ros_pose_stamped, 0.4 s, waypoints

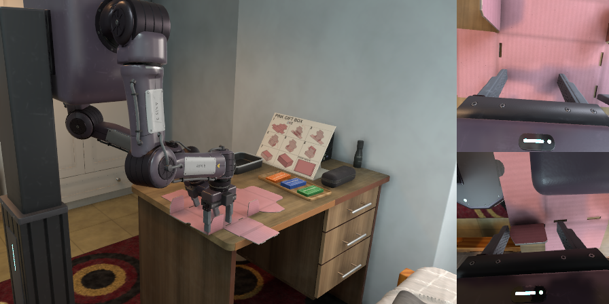R 381 -147 28, 0 -1 -100, 100 7 0, 84. L 441 -16 17, 35 2 -94, 7 -100 0, 90. Base. Camera -387 -986 610, 66 69 -29, 73 -68 4
right_pose: {position: {x: 0.3808, y: -0.1470, z: 0.0278}, orientation: {x: 0.682, y: 0.731, z: -0.001, w: 0.003}}
right_gripper: {position: 0.0843}
left_pose: {position: {x: 0.4412, y: -0.0155, z: 0.0172}, orientation: {x: -0.983, y: -0.035, z: -0.179, w: 0.006}}
left_gripper: {position: 0.0901}
base: {forward: 0.0000, left: 0.0000, turn_left: 0.000}

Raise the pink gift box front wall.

right_pose: {position: {x: 0.3943, y: -0.1476, z: 0.0401}, orientation: {x: 0.682, y: 0.731, z: -0.002, w: 0.002}}
left_pose: {position: {x: 0.4401, y: -0.0147, z: 0.0026}, orientation: {x: -0.984, y: -0.034, z: -0.176, w: 0.008}}
left_gripper: {position: 0.0904}
